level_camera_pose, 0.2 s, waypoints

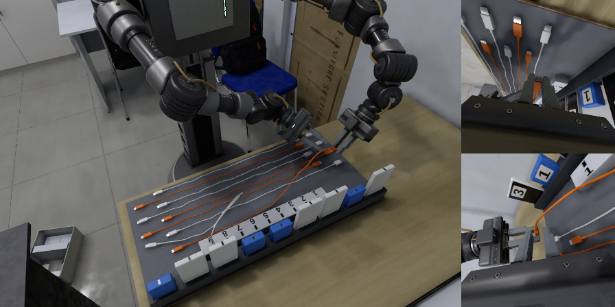R 260 655 628, 78 40 -48, -56 79 -25, 20. L 318 676 626, -51 83 -24, 42 0 -91, 15. Base. Camera 1529, -3 74 67, 100 5 0
R565664407578540452444579475020 L579669407449583476542500409015 B500500500

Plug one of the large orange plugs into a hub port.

R570666405580537453448582477020 L579669407448582476542500409000
